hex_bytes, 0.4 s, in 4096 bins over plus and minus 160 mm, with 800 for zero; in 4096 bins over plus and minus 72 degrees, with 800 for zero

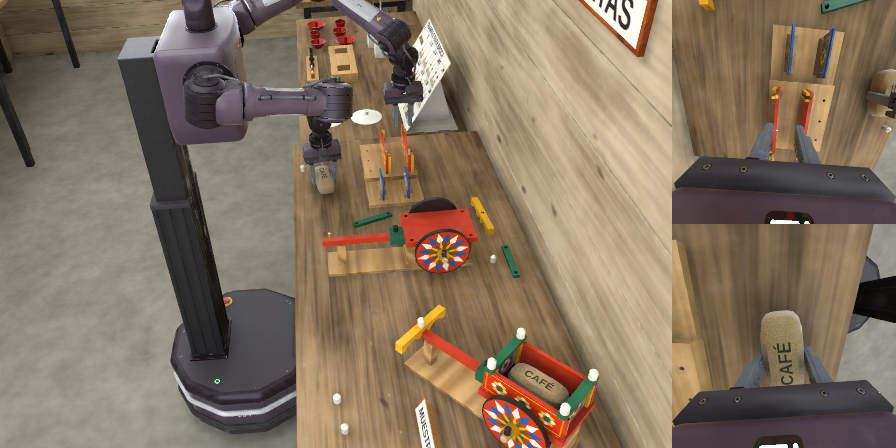R -98 1122 1653, 1 100 0, -98 0 -20, 53. L 150 971 1716, 0 100 0, -100 0 -6, 30. Base. Camera 1153, -3 62 78, 100 5 0

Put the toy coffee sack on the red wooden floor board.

8EF7753F98007FA6D49BE6709FAA0E800800800B91800800800
